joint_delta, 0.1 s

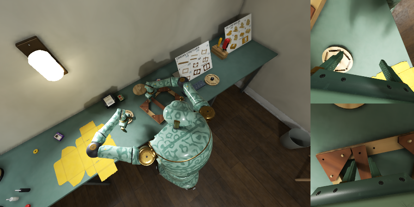R joints 106 14 -107 72 -109 89 16, 596 -74 828, 1 0 -100, 24 -97 0, 35. L joints 127 56 -117 121 -109 92 -104, 451 253 898, -1 -1 -100, -68 73 0, 108. Torso joints 220. Base. Camera -109 214 1999, 47 -21 -86, -54 -84 -9

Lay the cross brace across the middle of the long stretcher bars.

R500510499503501499493491 L500499500500500500501500 B500500500
